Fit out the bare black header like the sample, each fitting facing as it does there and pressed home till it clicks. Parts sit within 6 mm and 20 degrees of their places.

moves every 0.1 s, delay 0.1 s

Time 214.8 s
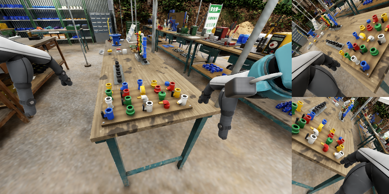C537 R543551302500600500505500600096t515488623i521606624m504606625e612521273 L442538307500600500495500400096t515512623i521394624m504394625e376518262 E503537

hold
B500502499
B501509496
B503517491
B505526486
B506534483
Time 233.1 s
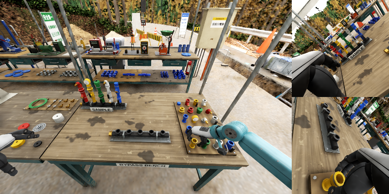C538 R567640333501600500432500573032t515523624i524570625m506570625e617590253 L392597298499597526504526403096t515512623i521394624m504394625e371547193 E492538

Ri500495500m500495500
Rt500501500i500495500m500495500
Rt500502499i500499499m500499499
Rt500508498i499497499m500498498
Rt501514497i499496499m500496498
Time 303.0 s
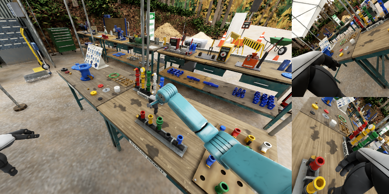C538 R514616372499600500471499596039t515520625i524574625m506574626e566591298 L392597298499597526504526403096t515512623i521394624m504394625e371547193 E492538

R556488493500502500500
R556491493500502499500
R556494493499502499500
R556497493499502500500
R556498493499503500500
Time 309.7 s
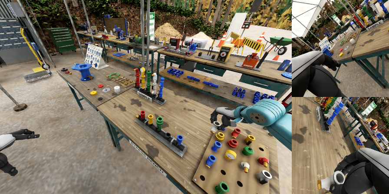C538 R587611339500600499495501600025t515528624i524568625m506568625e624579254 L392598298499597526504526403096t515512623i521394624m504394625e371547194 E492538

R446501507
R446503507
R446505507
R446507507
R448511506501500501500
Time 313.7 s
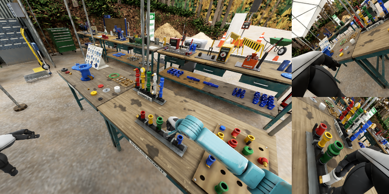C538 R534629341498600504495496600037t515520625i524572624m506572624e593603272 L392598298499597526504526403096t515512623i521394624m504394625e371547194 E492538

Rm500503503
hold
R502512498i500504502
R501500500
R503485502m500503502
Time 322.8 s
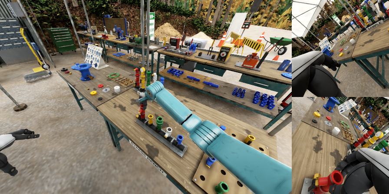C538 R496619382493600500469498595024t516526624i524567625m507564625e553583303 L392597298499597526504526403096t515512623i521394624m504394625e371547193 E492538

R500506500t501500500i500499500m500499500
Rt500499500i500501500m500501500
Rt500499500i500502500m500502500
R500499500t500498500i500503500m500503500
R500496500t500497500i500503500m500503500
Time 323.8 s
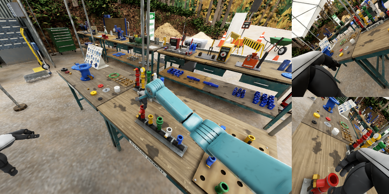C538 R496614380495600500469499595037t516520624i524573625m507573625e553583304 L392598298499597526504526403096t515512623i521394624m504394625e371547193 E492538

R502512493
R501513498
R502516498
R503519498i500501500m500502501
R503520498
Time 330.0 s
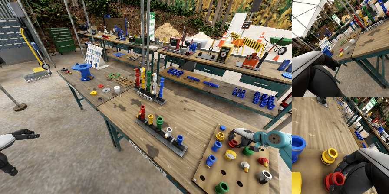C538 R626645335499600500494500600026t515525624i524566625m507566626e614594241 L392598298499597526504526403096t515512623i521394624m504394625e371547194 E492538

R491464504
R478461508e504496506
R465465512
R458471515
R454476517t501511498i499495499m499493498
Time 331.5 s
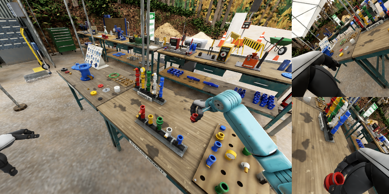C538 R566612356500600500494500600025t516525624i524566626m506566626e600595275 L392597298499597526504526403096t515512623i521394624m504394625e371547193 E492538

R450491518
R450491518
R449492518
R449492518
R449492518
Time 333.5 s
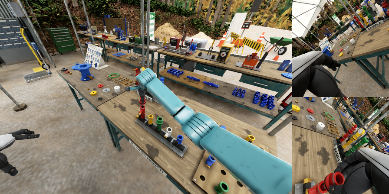C538 R495604382500600501494499600025t516525624i524566626m506566626e545577306 L392598298499597526504526403096t515512623i521394624m504394625e371547194 E492538

R500510500
R500508500
hold
hold
R500500500
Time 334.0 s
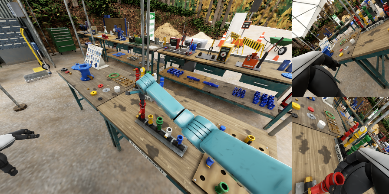C538 R495608382500600501494498600025t515525624i524566626m506566626e545579305 L392598298499597526504526403096t515512623i521394624m504394625e371547193 E492538

R500500500500500499500
hold
hold
R500503500t500507499i500497499m500496499
R500506500t500499500i500499500m500499500
R500505500i500501500m500501500
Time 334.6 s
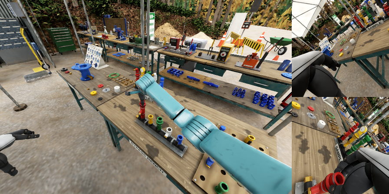C538 R495609382501600502494498600026t515525624i524566626m506566626e545579305 L392598298499597526504526403096t515512623i521394624m504394625e371547194 E492538

Rt500499500i500502500m500502500
R500499500t500499500i500503500m500503500
R500496500t500498500i500503500m500503500
R500487500t500495500i500506500m500506500
R500481498t500496500m500505499
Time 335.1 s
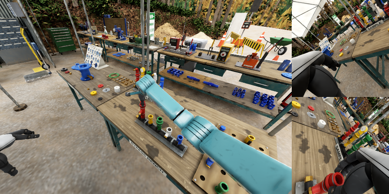C538 R495609382501600502494499600031t515522625i524569626m507569626e545579305 L392598298499597526504526403096t515512623i521394624m504394625e371547194 E492538

R501485488499500501500t500499500
R502495479
R502506483
R501512492499500500500
R501514498
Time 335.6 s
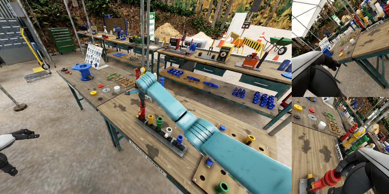C538 R495605376500600501494499600039t515520625i524574626m507574625e547582304 L392598298499597526504526403096t515512623i521394624m504394625e371547194 E492538

R501516498
R502518497m500500501
R502520497
hold
hold
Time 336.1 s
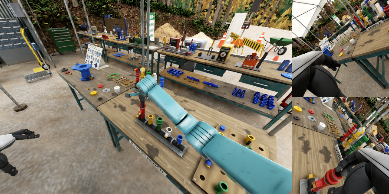C538 R495606376498600504494496600038t515520625i524573625m506574624e548584303 L392598298499597526504526403096t515512623i521394624m504394625e371547194 E492538

R501507499
R501494501i500500501m500500502
R506478501
R514464498i500499500e510484511
R529465493m500500499e530485512
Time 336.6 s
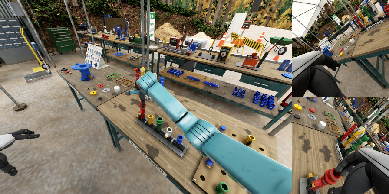C538 R496602375499600501494499600039t515520625i524574626m507574626e548581304 L392598298499597526504526403096t515512623i521394624m504394625e371547193 E492538

R543474491t500499500i500502500m500501499e547489509
R551485490t500498500i500502500m500502499e551497501
R553493489e547504494
R553498488
R554502488
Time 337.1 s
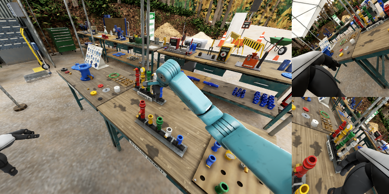C538 R517590371499600501494499600041t515519625i524575626m507575625e569578306 L392597298499597526504526403096t515512623i521394624m504394625e371547193 E492538

R554504488
R554506489
R553508489
R553509489
R553510488
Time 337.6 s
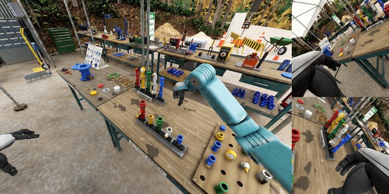C538 R546592365499600500494500600042t515518625i524575626m507575625e591582296 L392597298499597526504526403096t515512623i521394624m504394625e371547193 E492538

R553511488
R552512488
R552513489
R552514489
R552514489
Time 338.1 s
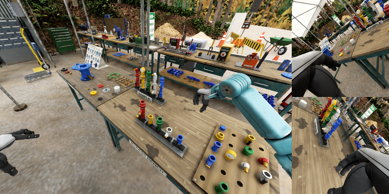C538 R574598358499600500494500600042t515518625i524575626m507575625e611582279 L392597298499597526504526403096t515512623i521394624m504394625e371547193 E492538

R551515489
R551516489
R551517489
R551517489
R551518488
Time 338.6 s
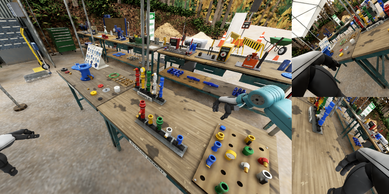C538 R601606353499600500494500600042t515518625i524575626m507575625e623577262 L392598298499597526504526403096t515512623i521394624m504394625e371547193 E492538

R551519488
R550519489
R549520489
R549522489
R549523489
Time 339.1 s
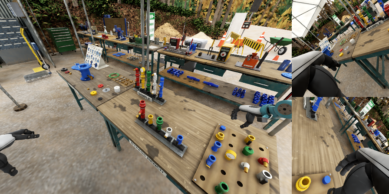C538 R627616347499600500494500600042t515518625i524575626m507575625e626576252 L392598298499597526504526403096t515512623i521394624m504394625e371547193 E492538

R548525490
R545527490
R535527492
R525525494
R513515497
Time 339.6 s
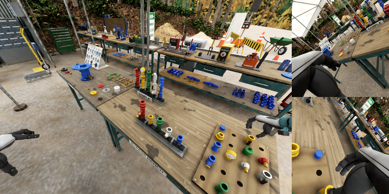C538 R651629341499600500494500600042t515518625i524575626m507575625e625578253 L392597298499597526504526403096t515512623i521394624m504394625e371547193 E492538

R504506499
hold
hold
hold
R500509501
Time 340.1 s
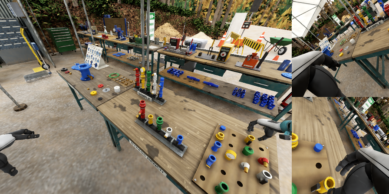C538 R654633341499600500494500600042t515518625i524575626m507575625e624579255 L392598298499597526504526403096t515512623i521394624m504394625e371547193 E492538

R500518501
R500521500
R500518500t500504500i500496500m500498500
R499513500t500506500i500494500m500495500
R500508500t500506500i500494500
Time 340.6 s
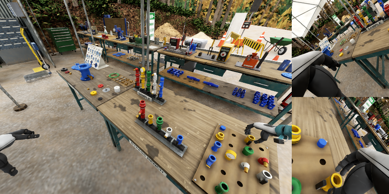C538 R654642341499600500494500600039t515520625i524573626m506574625e622582257 L392597298499597526504526403096t515512623i521394624m504394625e371547194 E492538

R500504500t500505500i500494500m500495500
R500502500t500505500i500494500m500495500
Rt500502500i500493500m500495500
Rt500499499i500499499m500495500
Rt500504499i499496499m500499500
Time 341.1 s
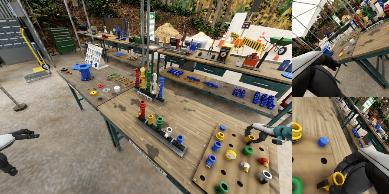C538 R654643341500600500494500600027t515524625i524566626m506567625e621583258 L392598298499597526504526403096t515512623i521394624m504394625e371547194 E492538

Rt501511498i499495499m500499499
Rt501516497i499493499m500497499
Rt501514497i499493498m500496498
Ri499492497
R499492500m499495498
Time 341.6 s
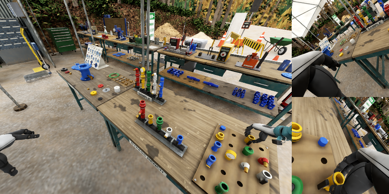C538 R654643341500600500494500600025t515526624i524566626m507567625e621583258 L392598298499597526504526403096t515512623i521394624m504394625e371547194 E492538

R498477500t502513497i499492498
R488466503
R472465506t502514496m500495498
R459470508
R453474509i498491497
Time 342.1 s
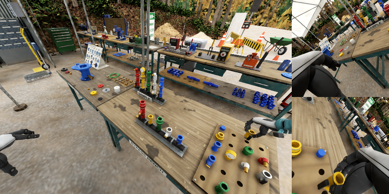C538 R646630342500600500494500600025t515526624i524566626m506567625e624579253 L392597298499597526504526403096t515512623i521394624m504394625e371547194 E492538

R451478510
R450480511
R449481511
R449482510
R449484510
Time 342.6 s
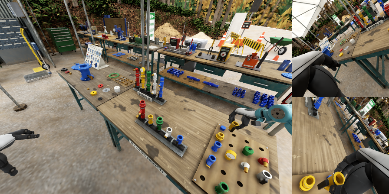C538 R620619348500600500494500600025t515526624i524566625m506567625e625578252 L392598298499597526504526403096t515512623i521394624m504394625e371547193 E492538

R448485510
R448485511
R448486511
R448487511
R448487510
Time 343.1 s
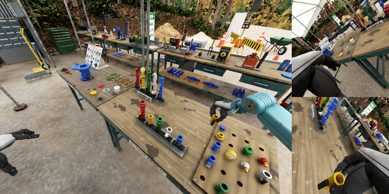C538 R593611353500600500494500600025t515526624i524566625m506567625e621581262 L392597298499597526504526403096t515512623i521394624m504394625e371547194 E492538

R447488510
R447489511
R447489511
R447490510
R447491510
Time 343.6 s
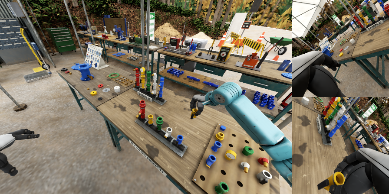C538 R565605358500600500494500600025t515526624i524566625m506567625e608586279 L392597298499597526504526403096t515512623i521394624m504394625e371547193 E492538

R447492511
R447493511
R447495510
R446497510
R446499511
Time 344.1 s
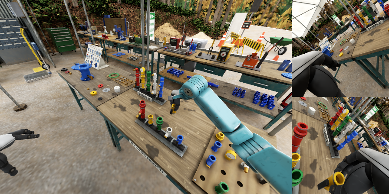C538 R537602364500600500494500600025t515526624i524566625m506567625e587588294 L392598298499597526504526403096t515512623i521394624m504394625e371547193 E492538

R447502511
R448507510
R455514508
R468521506
R482519504
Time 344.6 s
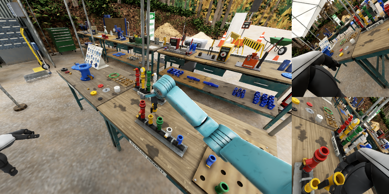C538 R511606369500600500494500600025t515526624i524566625m506567625e565586301 L392598298499597526504526403096t515512623i521394624m504394625e371547193 E492538

R493511501
hold
hold
hold
R500505501
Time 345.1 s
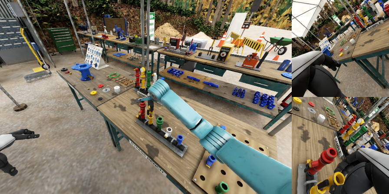C538 R508610370500600500494500600025t515526624i524566625m506567625e562587301 L392597298499597526504526403096t515512623i521394624m504394625e371547194 E492538

R500511501
R499513500
R500511500
R500510500
R500508500
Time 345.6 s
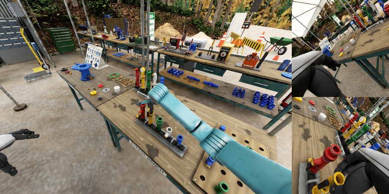C538 R507615370499600500494500600025t515526624i524566625m506567625e562589300 L392598298499597526504526403096t515512623i521394624m504394625e371547193 E492538

R500504500
R500501500
hold
hold
R500503500t501507499i499496499m500497499
R500506500t499500500i500499500m500499500
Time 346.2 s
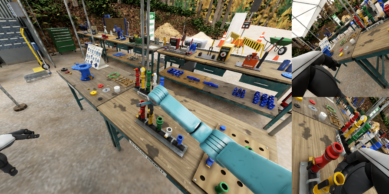C538 R507617370499600500494500600025t515526624i524566625m506567625e562590299 L392598298499597526504526403096t515512623i521394624m504394625e371547193 E492538

R500505500t500499500i500501500m500501500
Rt500499500i500502500m500502500
R500499500t500499500i500503500m500503500
R500496500t500498500i500503500m500503500
R500487500t501496500i500505500m500504500
